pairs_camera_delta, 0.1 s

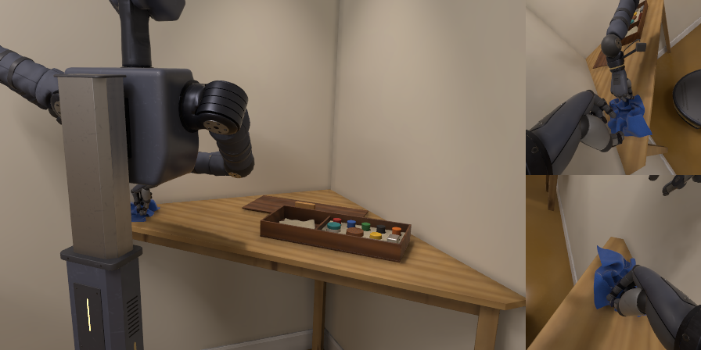R -430 133 1645, -1 97 23, -90 -11 42, 0, tips 9 46 122, 18 50 125, 6 43 74, -10 41 65, -21 39 59. L -580 -38 1603, -2 97 23, -97 4 -25, 17, tips 15 -25 125, 15 -69 125, 6 -43 75, -10 -40 66, -21 -39 60. Base. Camera 550, 1 -97 -24

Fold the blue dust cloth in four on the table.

R: position x=+0 y=+0 z=+0 thumb thumb_x=+7 thumb_y=+1 thumb_z=+0 index index_x=+0 index_y=-3 index_z=-1 middle middle_x=+1 middle_y=+0 middle_z=-1 ring ring_x=+0 ring_y=+0 ring_z=+0 little little_x=+0 little_y=+0 little_z=-1 | L: position x=+0 y=+0 z=+0 grip=+1 thumb thumb_x=+0 thumb_y=+0 thumb_z=+0 index index_x=+0 index_y=+0 index_z=+0 middle middle_x=+0 middle_y=+0 middle_z=+0 ring ring_x=+0 ring_y=+0 ring_z=+1 little little_x=+0 little_y=-1 little_z=+0 | base forward=+0 left=+0 turn_left=+0.0
